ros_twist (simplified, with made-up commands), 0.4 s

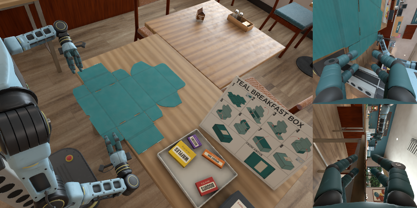R 316 -161 1, 20 98 0, -1 0 100, 30, tips 18 -23 131, 19 23 131, -19 23 131, -19 -23 131. L 365 235 88, -11 -88 -45, 0 -46 89, 30, tips 19 23 131, 19 -23 131, -19 -23 131, -19 23 131. Base. Camera 122 -582 899, 44 41 -80, 78 -61 11

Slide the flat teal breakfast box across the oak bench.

right_twist: {linear: {x: 0.001, y: 0.044, z: -0.001}, angular: {x: 0.00, y: 0.00, z: 0.00}}
right_gripper: {position: 0.030}
right_thumb: {thumb_x: 0.000, thumb_y: 0.000, thumb_z: 0.000}
right_index: {index_x: 0.000, index_y: 0.000, index_z: 0.000}
right_middle: {middle_x: 0.000, middle_y: 0.000, middle_z: 0.000}
right_ring: {ring_x: 0.000, ring_y: 0.000, ring_z: 0.000}
left_twist: {linear: {x: 0.000, y: 0.001, z: 0.000}, angular: {x: 0.00, y: 0.00, z: 0.00}}
left_gripper: {position: 0.030}
left_thumb: {thumb_x: 0.000, thumb_y: 0.000, thumb_z: 0.000}
left_index: {index_x: 0.000, index_y: 0.000, index_z: 0.000}
left_middle: {middle_x: 0.000, middle_y: 0.000, middle_z: 0.000}
left_ring: {ring_x: 0.000, ring_y: 0.000, ring_z: 0.000}
cmd_vel: {linear: {x: 0.000, y: 0.000}, angular: {z: 0.000}}
